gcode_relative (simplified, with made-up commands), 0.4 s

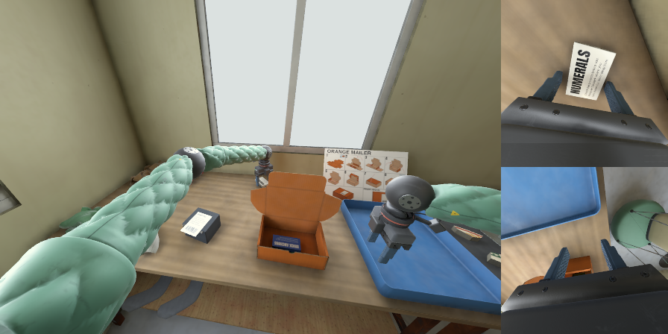R 570 -262 161, 0 0 -100, -100 -10 0, 60. L 1049 183 15, 0 0 -100, 71 -71 0, 79. Base. Camera 153 21 623, 85 23 -48, 26 -96 0

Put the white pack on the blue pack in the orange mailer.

T2 G91 G1 X0.0 Y0.0 Z0.0 A0.0 B0.0 C0.0 S55.2
